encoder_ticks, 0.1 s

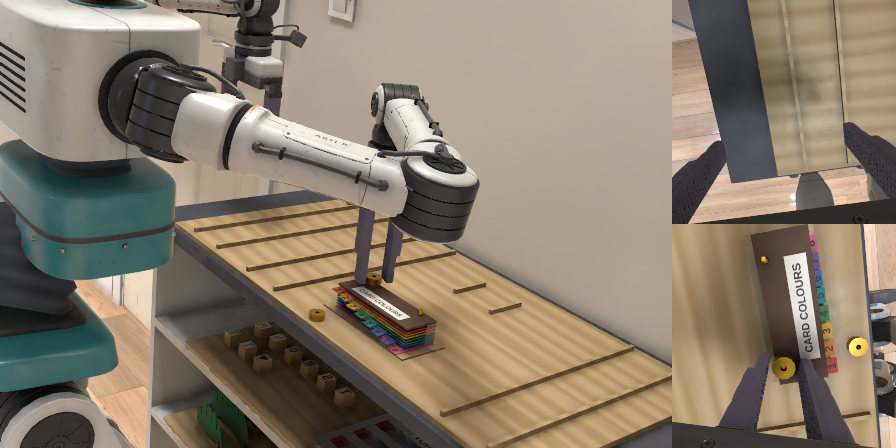R joints 76 52 -76 115 84 -96 -9, 408 -217 868, 0 0 -100, -95 31 0, 32. L joints 101 45 -90 113 -80 94 -112, 410 179 953, 0 0 -100, 0 -100 0, 128. Torso joints 317. Base. Camera -401 -1131 1399, 58 73 -35, 80 -58 11
2914,2635,1183,3362,2999,951,1943,32,3199,2565,1023,3329,1140,3120,770,128,317,0,0,2048

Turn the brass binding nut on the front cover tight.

2916,2635,1180,3362,3000,952,1631,32,3199,2565,1023,3329,1140,3120,770,128,317,0,0,2048
